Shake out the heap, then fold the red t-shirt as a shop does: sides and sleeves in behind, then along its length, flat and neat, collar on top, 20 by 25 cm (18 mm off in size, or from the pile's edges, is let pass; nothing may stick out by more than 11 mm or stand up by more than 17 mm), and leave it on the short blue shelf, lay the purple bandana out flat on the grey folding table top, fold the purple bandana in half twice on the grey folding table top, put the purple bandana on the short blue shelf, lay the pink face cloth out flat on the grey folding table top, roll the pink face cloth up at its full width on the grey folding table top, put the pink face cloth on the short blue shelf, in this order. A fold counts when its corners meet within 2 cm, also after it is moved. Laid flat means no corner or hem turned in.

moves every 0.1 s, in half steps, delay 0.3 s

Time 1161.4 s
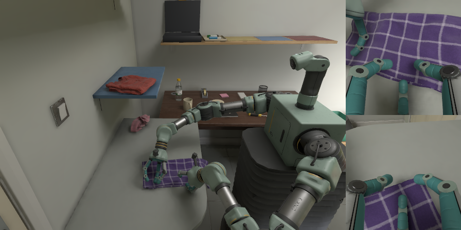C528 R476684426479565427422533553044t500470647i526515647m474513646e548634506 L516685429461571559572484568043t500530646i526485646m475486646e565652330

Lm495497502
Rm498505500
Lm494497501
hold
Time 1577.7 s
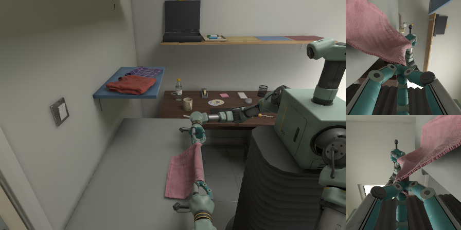C528 R532664468488509401549587502000t500497647i504506649m488502648e609661537 L526664399505509599453413510000t500502647i507495648m494495648e586659309

R497496501505496546500 L497496501502504547500
R496496500506496547500 L498496499502504547500
R496496500506496547500 L498496499502504547500
R496496500506496547500 L498496499502504547500
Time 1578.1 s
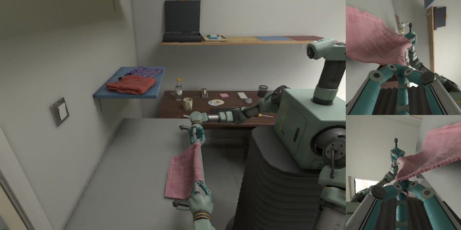C528 R531664468488509401529596505000t500497647i504506649m488502648e608661536 L525664400505509600472404510000t500502647i507495648m494495648e586660310

R497496501505496546500 L496496500502504547500
R497496501505496546500 L496496500502504547500
R497496501505496546500 L496496500503504545500
R497498501505496546500 L497496501503504545500
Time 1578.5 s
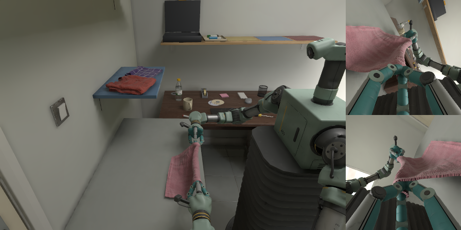C528 R530664468488509401502600509000t500497647i504507649m488502648e607661535 L525663400505509599499400509000t500502647i507495648m494495648e586661311

R498498499505496546500 L497498501502504547500
R496496498506496547500 L497498501502504547500
R496496500506496547500 L496498500502504547500
R496496500506496547500 L496496500502504547500
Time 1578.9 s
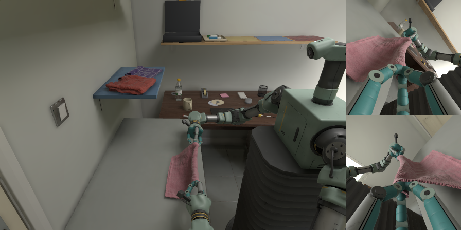C528 R529663468488509401476596511000t500497647i503507649m488502648e606662534 L524663400505508600526404507000t500502647i507495648m494495648e585661312

R497496501505496546500 L497496501502504547500
R497496501505496546500 L497496501502504547500
R497496501505496546500 L497496501502504547500
R497496501505496546500 L496496498502504547500t500500499i495504498m505506497
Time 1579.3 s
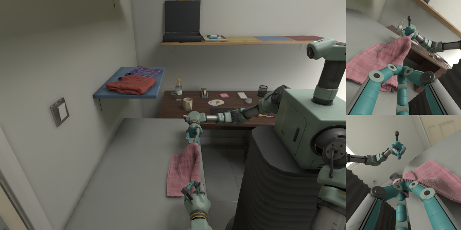C528 R528663468488509401454588514000t500497647i503507649m488502648e606662534 L523663400505509600548412505000t500502647i507495648m495494648e585662313

R498496499504496543500 L498496499502504542500
R498496499503496536500 L498498499501502535500t500498498i494504497m506506496
R498498499503498524500 L500498500501502523500t500496497i492504495m508505495
R500498500502498513500 Lt500498498i495502497m505503497
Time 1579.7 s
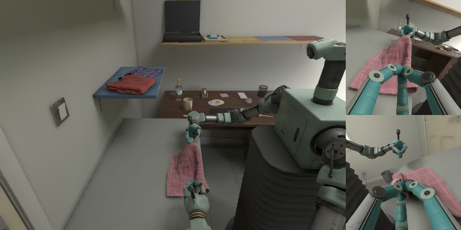C528 R527663468488509401432572514000t500498647i503507649m488501648e605662533 L522663400505509599570429503000t500502647i507495648m494494648e584663314

Lt500497498i495502497m506503496
Lt500496498i493503497m507504496
Li493503496
hold
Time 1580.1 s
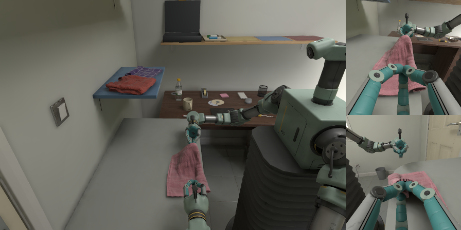C528 R527663468488508401419557514000t500498647i503507649m488501648e604662532 L521663400505509600582443501000t500505647i508496648m493496649e584663315

R503496499 Lt500497498i494502496m506503496
R505496498498502487500 L505496498500498487500t500506500i501498499m499498499
R508496498497504471500e502506496 L508494498499498472500t500518500i515490500m484490500
R510496499494506449500 L513492493498496449500t500527500i524485499m475485499
R513494498493506433500 L515492492496494432500t500526500i523486500m476487500
R515492497491506420500 L519492490496492420500i514492500m485492499e509496487
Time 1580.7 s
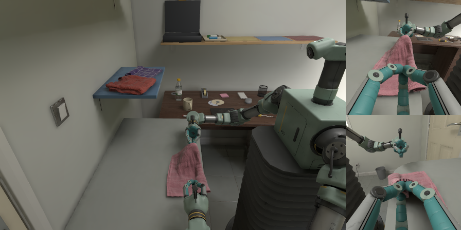C528 R527663468489508401419557514000t500498647i503507649m488501648e604662533 L521663400505509600582443501000t500507646i508496647m493495648e584663315

R515494497491508416500 L521494491496492416500
R517496498491508416500 L519494490498492417500
R517496498491508416500 L521494491499492415500
R519494499489508416500 L521496491499490415500t500499500m501501500
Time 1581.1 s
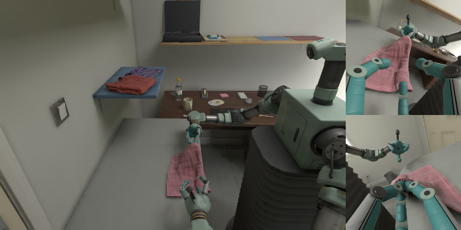C528 R528663468488509401444581514000t500498647i503507649m488501648e606663533 L523662399505509599558418504056t500536647i531482647m469481647e585662312

R521494500489510416500 L523496492497490414500m501501500
R522494501489510416500 L523496492498488417500
R525496500489510416500 L523498492498488417500
R525496500489510416500 L524498490498488417500
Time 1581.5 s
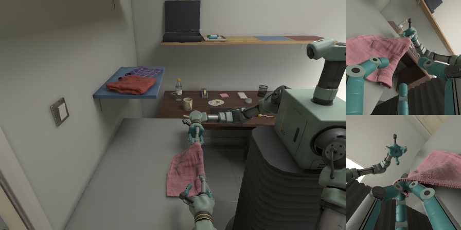C528 R531662468488509401490599510000t500498646i503507649m488501648e608662535 L526662397504508600512401508060t500538647i533481647m467480647e588661309

R525496500489510416500 L524498490499488415500
R523496499489510416500 L523498492499488415500
R523496499489510416500 L524498493499488415500
R526498498489510416500e520494513 L524496490499488415500
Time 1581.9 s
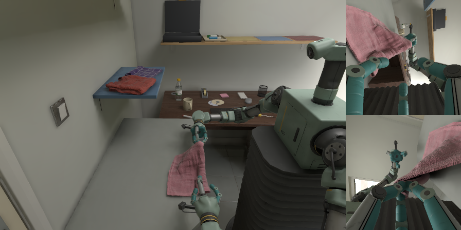C528 R535662468486508401538593503000t500498646i503507649m488501648e612661538 L530662396502509600463407509059t500537647i533481647m467481647e592659305

R528498499487508415500 L525498491500488416500
R530498498487510415500 L526498489500488416500
R530498498486510417500 L527500492502486417500
R532500499486510417500 L528500490502486417500
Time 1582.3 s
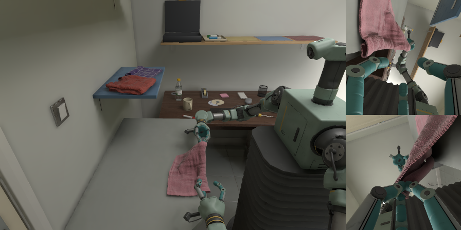C528 R538662468485509402572569495000t500498646i503507649m488501648e616659541 L533662395500510600427432506059t500537647i533481647m467481647e595656300

R530500498486510417500 L527502492502486417500
R530500500485510414500 L525502491503488415500
R530500500487510415500 L525502491503488415500
R532502499484510416500 L528504490503486415500
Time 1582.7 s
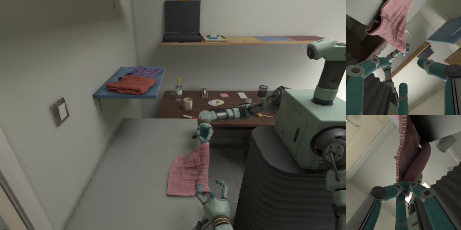C528 R543662467483508402597520485000t500498646i503507649m488500648e621657544 L537662393497511599402480499059t500537647i533481647m467481647e598652295

R535504499483510418500 L528506490503486415500
R538506498483510418500 L531510489505486416500
R537508500483508418500 L531512489507486417500
R537510500483508418500 L531516489507484417500
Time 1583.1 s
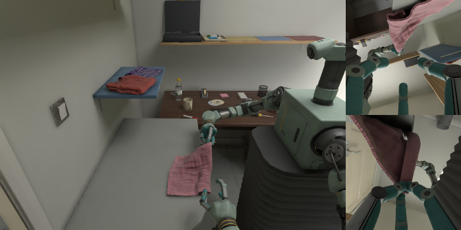C528 R548662467482509402594471480000t500499646i503508649m488500648e625653548 L541663391495512599405529491059t500537647i533481647m467481647e601648291

R537510500483510418500 L529518489507484417500
R538512498484510416500 L527520492507484417500
R535514499484510416500t500518488 L525520491507486417500
R535514499483510418500 L524522493507486417500
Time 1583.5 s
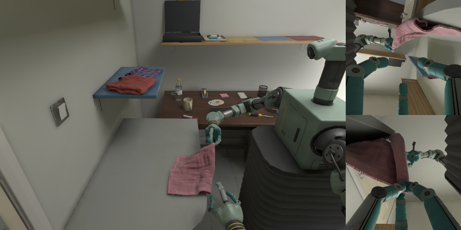C528 R553664467480508402572434480000t500499646i502508649m489500648e630649551 L546665390492512599426566486059t500537647i533481647m467481647e604643287

R535516499481510419500 L523524492508486418500
R538516498481510419500 L522528494508484418500
R539518496481510419500 L522530494510484419500
R537518495481510419500 L519532494510482419500
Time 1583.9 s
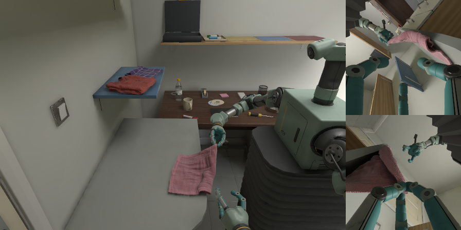C528 R559667467478508403526404486000t500499646i502508649m488500648e633644554 L550669388489513599474595484059t500537647i533481647m467481647e607640285

R537518495481510419500 L516534495511482417500
R537518495481510419500 L514534496511484417500
R535520494481510419500 L513534498511484417500
R535520494481510419500 L511536497511484417500
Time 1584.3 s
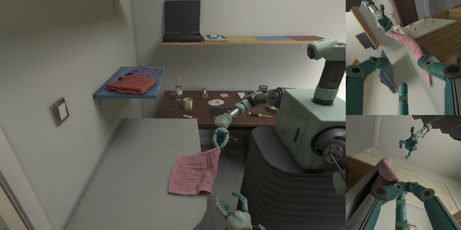C528 R565670466476508403478402497000t500499646i502508649m488500648e636640556 L553674387487514598522597489059t500537647i533481647m467481647e608638284

R535520494478510420500 L510540499513482418500
R536520492478510420500 L509542500513482418500
R536520492478510420500 L509544500515482419500
R537522491478510420500e509498500 L507544499515482419500
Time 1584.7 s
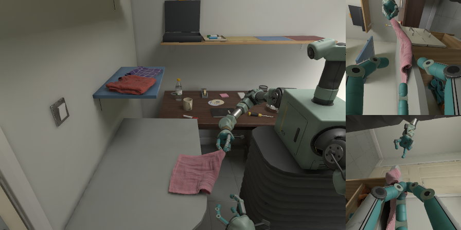C528 R570673465474508404441420509000t500499646i502508649m489500648e638637558 L555680386485515598561579498059t500537647i533481647m467481647e608638284

R534522491479510422500e509500500 L505542498514482421500
R530518491482508433500e507502499 L504536500511484433500
R522512494485506448500 L503528499508488447500
R514506496490504467500 L503516499506492469500
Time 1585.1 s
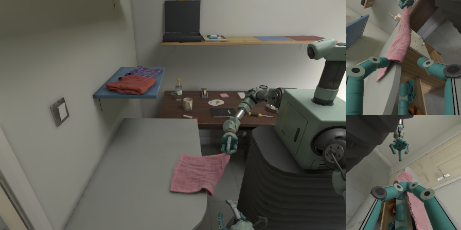C528 R576677464472508404412458522000t500499645i502509649m489500648e639635558 L556687386482516597590542510059t500537647i533481647m467481647e607640285

hold
L502500501
hold
hold
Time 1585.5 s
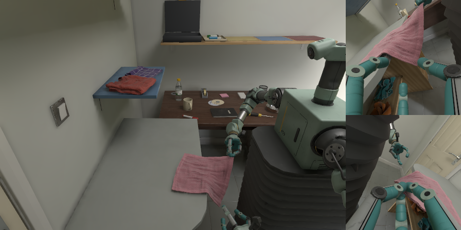C528 R580680463471508405404498529000t500500645i501509649m489500648e640636558 L557694386480517596598502520059t500537647i533481647m467481647e605642286

hold
L503498499500500500500
hold
hold
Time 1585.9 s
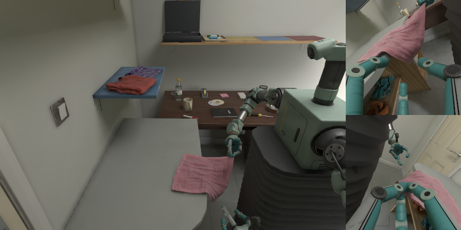C528 R580680463471509405404500529000t500500645i502509649m489500648e640636558 L557694386479517596598500521059t500537647i533481647m467481647e606642286

hold
hold
hold
hold
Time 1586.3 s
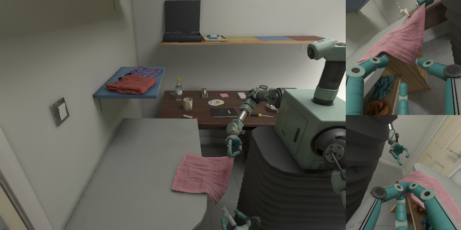C528 R580680463471509405404500529000t500500645i502509649m489500648e640636558 L557694386479517596598500521059t500537647i533481647m467481647e606642286

L500496500
L499500502498500504500t500504500i503499500m497498500
L500504504500502509500
L500514509497506519500
